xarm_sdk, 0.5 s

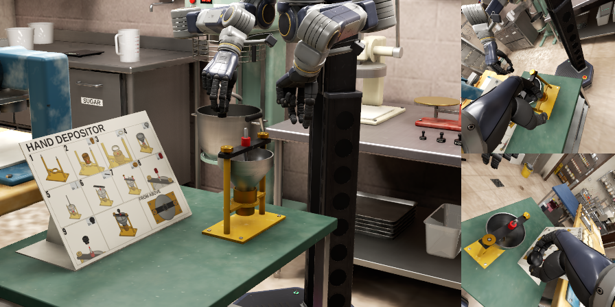R 330 321 1067, 7 -6 -100, 57 82 -1, 30, tips 15 25 124, 24 69 125, 6 70 125, -10 43 56, -22 42 51. L 215 590 1082, 0 0 -100, -3 100 0, 33, tips 15 -23 124, 24 -71 125, 6 -71 125, -10 -40 66, -21 -39 59. Base. Camera 764 2041 1419, -25 -93 -26, -97 26 0
right.set_servo_cartesian([329.8, 321.4, 1067.4, -179.7, 5.2, 145.6])
right.set_gripper_position(263)
right.move_thumb(15.3, 24.9, 124.2)
right.move_index(23.8, 69.4, 125.1)
right.move_middle(6.2, 69.7, 124.9)
right.move_ring(-9.9, 43.2, 55.8)
right.move_little(-22.0, 42.1, 51.0)
left.set_servo_cartesian([214.6, 590.4, 1082.3, -179.8, -0.2, -178.4])
left.set_gripper_position(296)
left.move_thumb(14.7, -22.5, 124.2)
left.move_index(23.7, -70.8, 125.4)
left.move_middle(5.8, -71.0, 125.3)
left.move_ring(-9.8, -40.3, 65.8)
left.move_little(-21.2, -38.6, 59.2)
base.move(0.0, 0.0, 0.0)

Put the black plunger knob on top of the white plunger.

right.set_servo_cartesian([302.9, 428.6, 1085.7, -179.9, 5.2, 145.6])
right.set_gripper_position(133)
right.move_thumb(16.1, 35.3, 122.0)
right.move_index(23.4, 64.2, 124.1)
right.move_middle(6.0, 64.5, 123.9)
right.move_ring(-10.0, 43.4, 55.6)
right.move_little(-21.6, 42.1, 51.2)
left.set_servo_cartesian([214.5, 590.8, 1082.0, -179.8, -0.2, -178.4])
left.set_gripper_position(297)
left.move_thumb(14.9, -23.2, 124.2)
left.move_index(23.7, -71.2, 125.3)
left.move_ring(-9.9, -40.3, 65.7)
left.move_little(-21.0, -38.8, 58.8)
base.move(0.1, 0.0, 0.0)
